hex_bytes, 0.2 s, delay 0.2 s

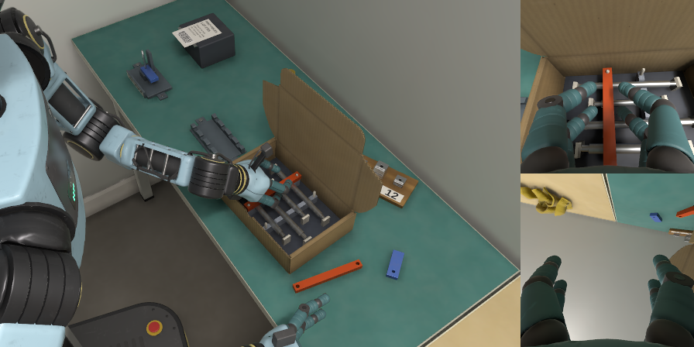R 122 815 321, 91 23 36, -41 23 88, 112, tips 19 -66 131, 19 66 131, -19 66 131, -19 -66 131. L 30 917 708, 58 67 46, 58 6 -81, 26, tips 18 21 131, 19 -21 131, -19 -21 131, -19 21 131. Base. Camera 1777, 0 78 62, 100 1 0

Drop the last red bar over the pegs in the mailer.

80E7F77F8800800800000800800800800800800800800800800800800800800800800800800C48800800800800800800800800800800800800800800800
